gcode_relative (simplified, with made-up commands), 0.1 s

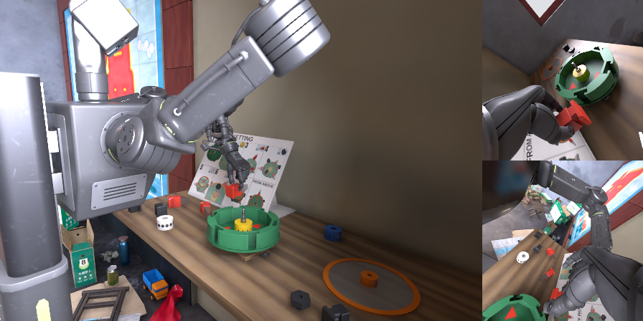R 330 -105 292, 0 0 -100, 18 98 0, 43, tips 12 1 105, 12 77 106, 6 37 62, -8 34 55, -17 33 50. L 456 -62 118, 2 1 -100, 9 100 1, 12, tips 12 -22 104, 12 -56 105, 6 -38 53, -8 -36 47, -18 -35 43. Base. Camera -192 -699 407, 71 67 -21, 69 -72 2

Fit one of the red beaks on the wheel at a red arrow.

T1 G91 G1 X0.0 Y-0.5 Z0.0 A0.0 B0.0 C0.0 S43.2
T2 G91 G1 X2.5 Y-23.5 Z1.6 A0.0 B0.0 C0.0 S0.0
